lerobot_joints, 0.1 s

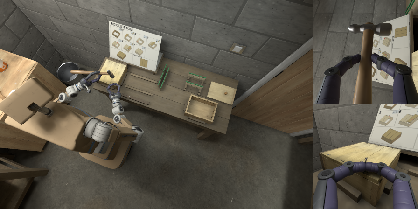R joints 17 33 -77 102 39 -3 118, 427 -70 83, 82 57 0, 57 -82 0, 0, tips 0 -7 130, 0 5 131. L joints -3 4 -40 123 2 -17 3, 403 -19 254, 78 -60 18, 11 -16 -98, 15, tips 0 17 145, 0 -15 146. Torso joints 512. Base. Camera -16 -629 1385, 29 12 -95, 35 -94 -1
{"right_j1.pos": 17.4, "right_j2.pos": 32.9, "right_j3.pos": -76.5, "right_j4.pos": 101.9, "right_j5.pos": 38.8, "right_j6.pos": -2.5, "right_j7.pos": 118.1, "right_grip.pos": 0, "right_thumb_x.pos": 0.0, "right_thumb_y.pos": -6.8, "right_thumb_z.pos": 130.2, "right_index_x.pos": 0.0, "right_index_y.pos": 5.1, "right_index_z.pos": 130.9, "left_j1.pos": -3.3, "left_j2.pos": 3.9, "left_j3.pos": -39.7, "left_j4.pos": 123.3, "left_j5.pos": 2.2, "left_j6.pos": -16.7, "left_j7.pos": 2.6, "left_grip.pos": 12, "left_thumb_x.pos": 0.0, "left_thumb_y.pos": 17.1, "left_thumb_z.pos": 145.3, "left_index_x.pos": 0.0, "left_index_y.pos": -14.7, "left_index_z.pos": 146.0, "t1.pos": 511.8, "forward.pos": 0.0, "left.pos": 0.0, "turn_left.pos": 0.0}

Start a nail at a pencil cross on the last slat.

{"right_j1.pos": 17.3, "right_j2.pos": 32.8, "right_j3.pos": -76.6, "right_j4.pos": 101.8, "right_j5.pos": 38.8, "right_j6.pos": -2.5, "right_j7.pos": 118.0, "right_grip.pos": 0, "right_thumb_x.pos": 0.0, "right_thumb_y.pos": -3.9, "right_thumb_z.pos": 128.3, "right_index_x.pos": 0.0, "right_index_y.pos": 0.5, "right_index_z.pos": 128.1, "left_j1.pos": -3.2, "left_j2.pos": 3.7, "left_j3.pos": -39.8, "left_j4.pos": 123.2, "left_j5.pos": 2.2, "left_j6.pos": -16.3, "left_j7.pos": 2.4, "left_grip.pos": 0, "left_thumb_x.pos": 0.0, "left_thumb_y.pos": -11.0, "left_thumb_z.pos": 130.5, "left_index_x.pos": 0.0, "left_index_y.pos": 23.3, "left_index_z.pos": 122.0, "t1.pos": 511.8, "forward.pos": 0.1, "left.pos": 0.0, "turn_left.pos": 0.0}
